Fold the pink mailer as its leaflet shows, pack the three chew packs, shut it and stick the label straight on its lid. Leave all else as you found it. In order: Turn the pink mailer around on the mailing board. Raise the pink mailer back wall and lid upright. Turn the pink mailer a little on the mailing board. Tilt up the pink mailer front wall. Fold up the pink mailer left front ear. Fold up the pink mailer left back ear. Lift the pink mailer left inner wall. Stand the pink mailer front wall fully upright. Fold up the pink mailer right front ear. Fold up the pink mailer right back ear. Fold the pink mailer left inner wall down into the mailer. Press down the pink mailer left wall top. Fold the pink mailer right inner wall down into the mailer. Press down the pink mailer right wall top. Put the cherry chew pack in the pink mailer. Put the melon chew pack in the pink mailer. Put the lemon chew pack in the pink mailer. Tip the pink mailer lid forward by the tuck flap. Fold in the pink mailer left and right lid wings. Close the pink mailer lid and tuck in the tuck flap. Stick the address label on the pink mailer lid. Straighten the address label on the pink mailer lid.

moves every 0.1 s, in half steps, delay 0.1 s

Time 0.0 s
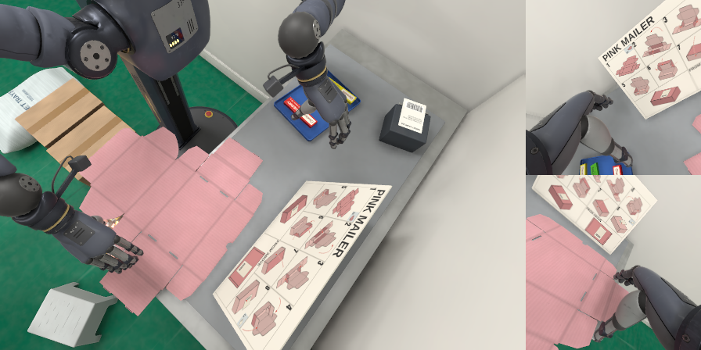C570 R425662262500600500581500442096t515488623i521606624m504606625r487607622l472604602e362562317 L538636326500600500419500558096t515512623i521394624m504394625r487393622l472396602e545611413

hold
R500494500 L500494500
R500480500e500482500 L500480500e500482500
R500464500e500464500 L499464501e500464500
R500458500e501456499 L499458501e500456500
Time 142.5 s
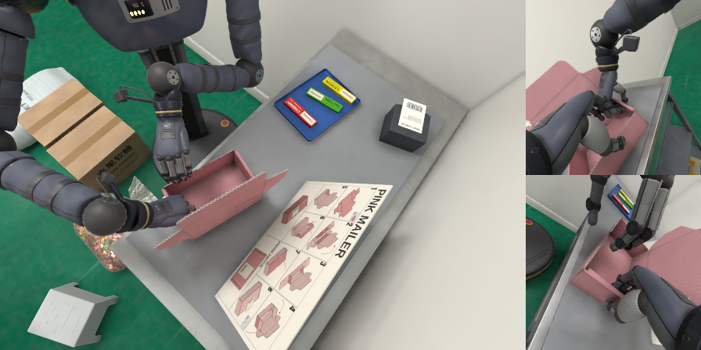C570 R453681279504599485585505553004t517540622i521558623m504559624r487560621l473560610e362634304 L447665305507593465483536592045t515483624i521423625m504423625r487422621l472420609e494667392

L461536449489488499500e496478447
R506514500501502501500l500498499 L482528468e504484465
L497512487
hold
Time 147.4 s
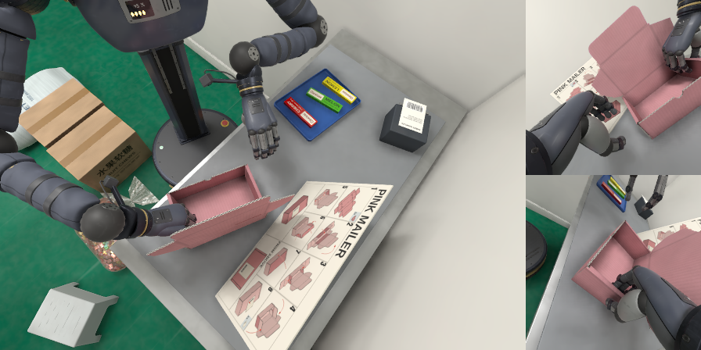C570 R454681274502599485590505544004t517541621i522560624m505560624r488560621l473559609e363633303 L508660326511593464471538588045t515483624i520423625m504423625r487422621l472420609e548645427

hold
hold
R496506496
hold
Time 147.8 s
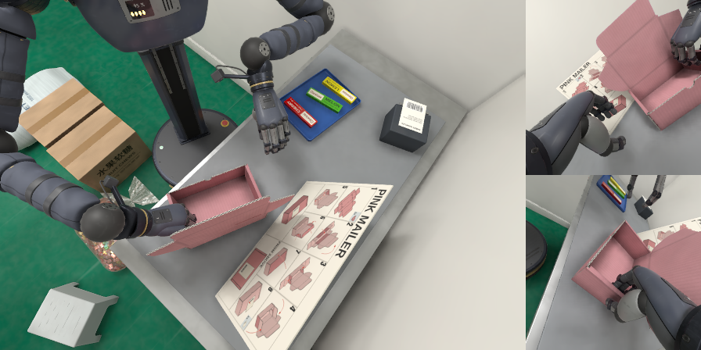C570 R454681274502599485590505544004t517541621i522560624m505560624r488560621l473559609e363633303 L510660328512593464471537588045t515483624i520423625m504423625r487422621l472420609e548644427

hold
L497502500
hold
L499500499
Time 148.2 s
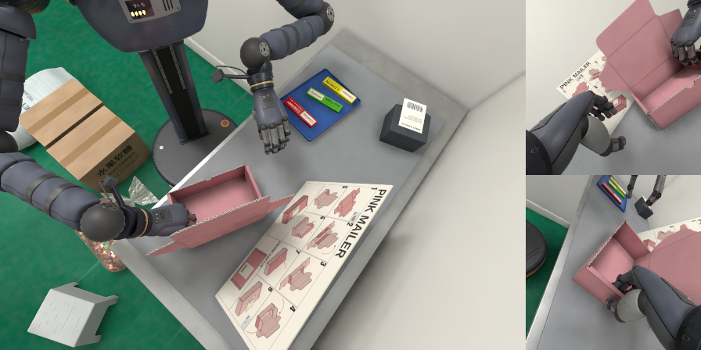C570 R454681274502599485590505544004t517542621i522560624m505560624r488560621l473559609e363633303 L510660328512593464471537588045t515483624i520423625m504423625r487422621l472420609e548644427

hold
Rt501524488i499484493m500490496
R499500499500500500500
hold
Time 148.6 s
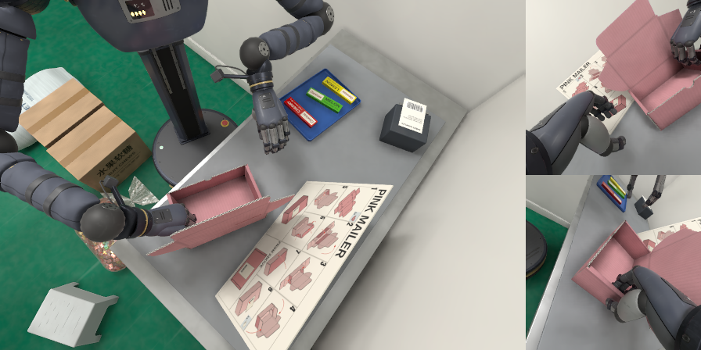C570 R454681274501599485590505544004t517541621i522560624m504560625r488560621l473559609e363633303 L510660328512593464471537588045t515483624i520423625m504423625r487422621l472420609e548644427

hold
hold
R500500500500500500500
hold
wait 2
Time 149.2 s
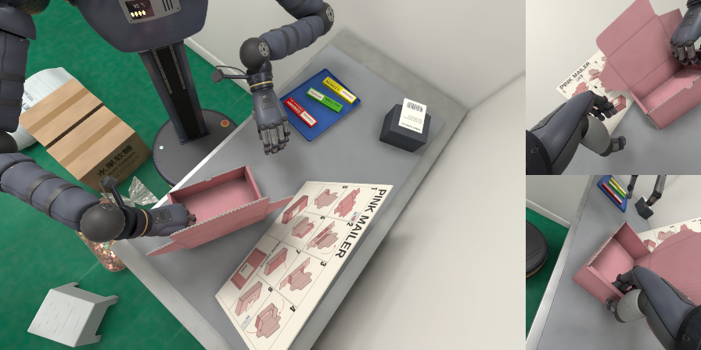C570 R454681274501599486590505544004t517541622i521560624m504560625r487560621l473559609e363633303 L510660328512593465471537588045t515483624i520423625m504423625r487422621l472420609e548644427

Rt500517493i498488496m500493497r500497499
Rt500505498i499497499m500498499r500499500
Rt500499500i500501500m500501500r500501500l500501500
Rt500498500i501502500m500502500r500502500l500503500
Rt500497500i501503500m500503500r500504500l500504500
hold
Rr500502500
